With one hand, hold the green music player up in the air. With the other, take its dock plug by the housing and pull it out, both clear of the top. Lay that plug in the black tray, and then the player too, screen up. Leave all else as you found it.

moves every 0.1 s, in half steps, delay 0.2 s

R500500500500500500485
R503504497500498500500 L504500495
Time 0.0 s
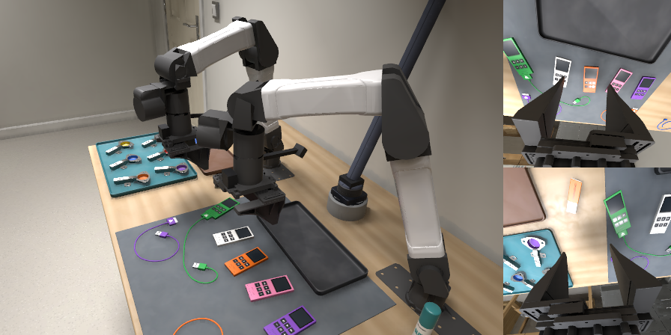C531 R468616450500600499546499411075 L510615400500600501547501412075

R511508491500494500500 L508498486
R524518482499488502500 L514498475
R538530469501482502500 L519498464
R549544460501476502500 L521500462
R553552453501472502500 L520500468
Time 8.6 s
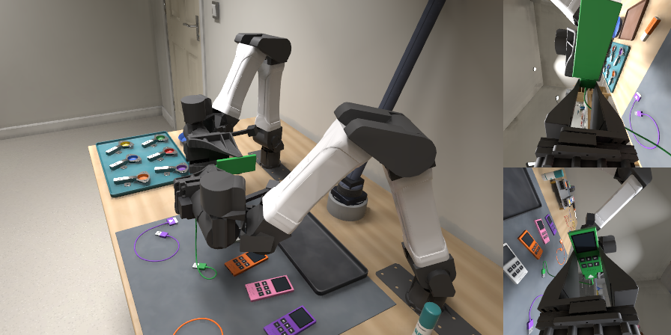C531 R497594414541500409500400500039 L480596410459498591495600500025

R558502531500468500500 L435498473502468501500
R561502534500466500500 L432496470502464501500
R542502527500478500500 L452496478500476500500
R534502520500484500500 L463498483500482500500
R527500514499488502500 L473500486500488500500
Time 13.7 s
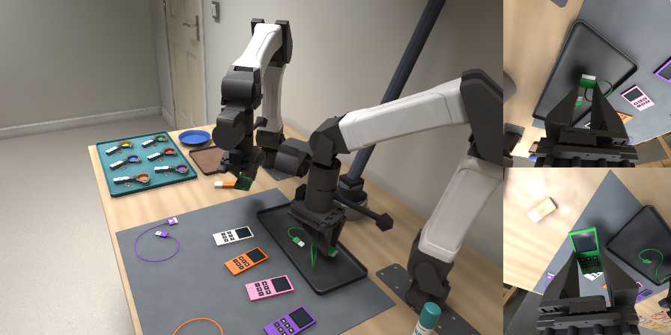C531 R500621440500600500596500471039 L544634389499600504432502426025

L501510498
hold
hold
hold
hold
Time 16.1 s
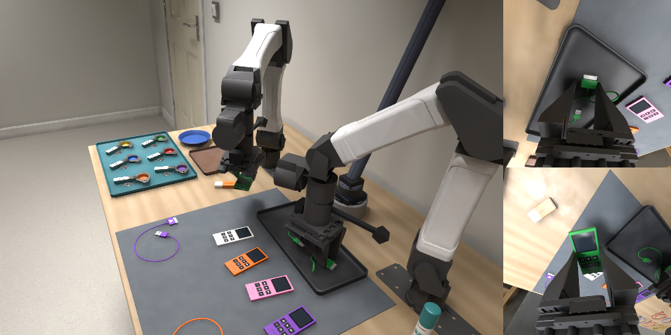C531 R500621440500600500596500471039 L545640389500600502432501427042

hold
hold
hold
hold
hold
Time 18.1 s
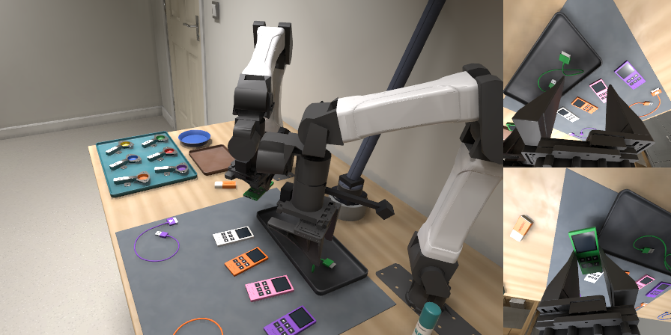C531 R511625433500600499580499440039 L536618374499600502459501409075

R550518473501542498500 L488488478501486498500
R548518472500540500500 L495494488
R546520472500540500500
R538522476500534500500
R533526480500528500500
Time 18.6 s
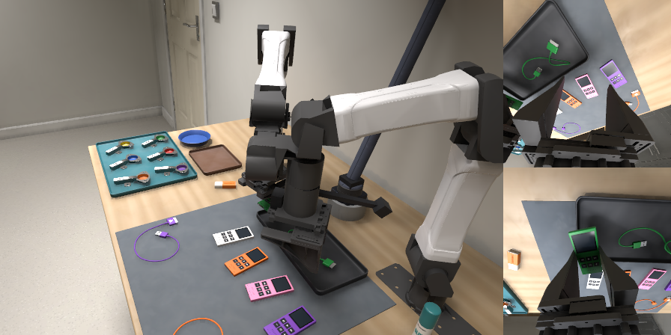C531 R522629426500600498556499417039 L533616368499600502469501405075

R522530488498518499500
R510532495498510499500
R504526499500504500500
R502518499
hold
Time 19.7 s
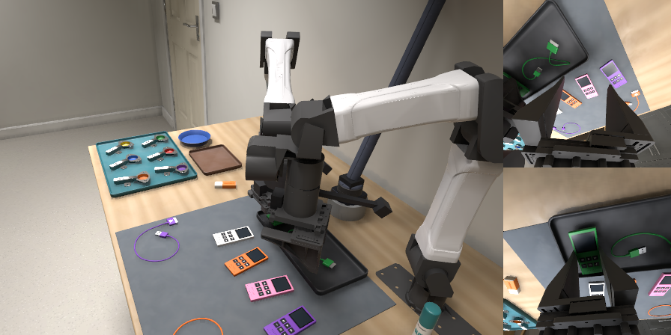C531 R527636423500600498543498410039 L533616368499600502469501405075

R500512500
R500514500
R500514500
R502514501
R500500500 L500500500
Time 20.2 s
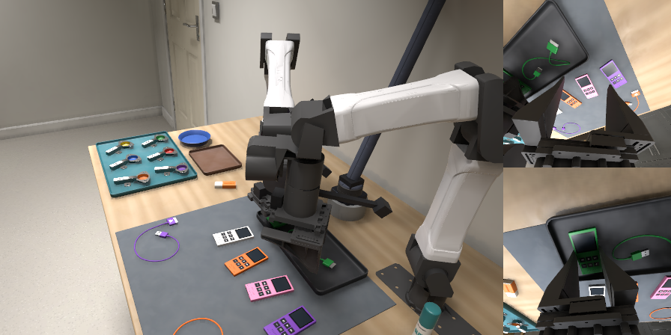C531 R527639423500600498543498410039 L533616368499600502469501405075

hold
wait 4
R500500500500500500517
hold
hold
hold
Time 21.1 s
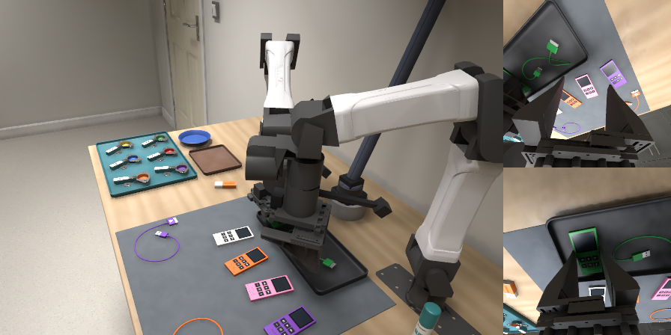C531 R527639424500600498543498410056 L533616368499600502469501405075

R500488500
R499474502500500500519
R498446508
R496422515
R489408524
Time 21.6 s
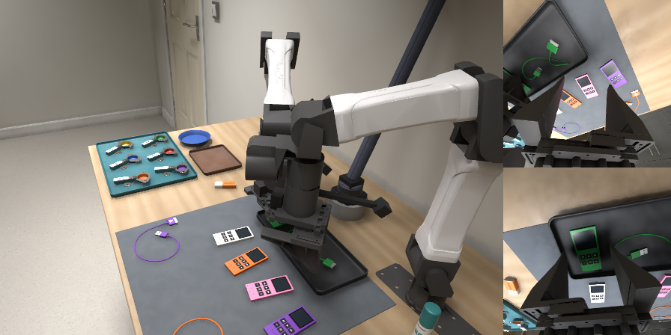C531 R527634424500600498543498410075 L533616368499600502469501405075

R482406532
R485424531
R490448522
R494472513
hold
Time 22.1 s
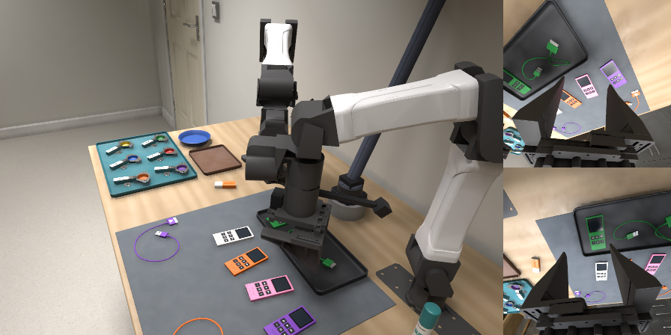C531 R524616430500600498543498410075 L533616368499600502469501405075

hold
hold
hold
hold
hold
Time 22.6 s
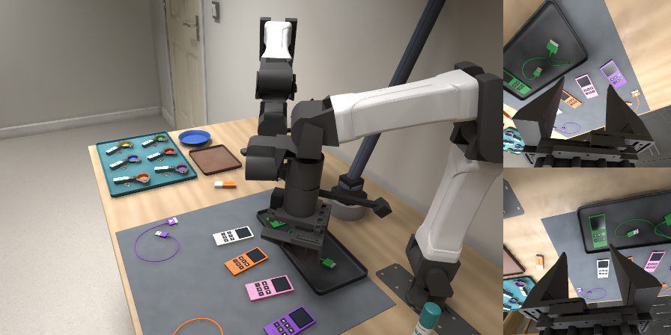C531 R524614431500600498543498410075 L533616368499600502469501405075

hold
hold
hold
hold
hold
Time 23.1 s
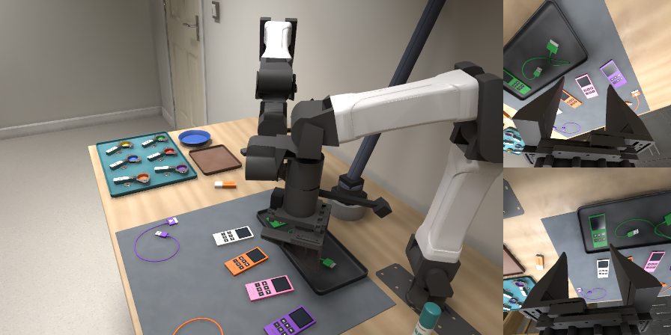C531 R524614431500600498543498410075 L533616368499600502469501405075

done
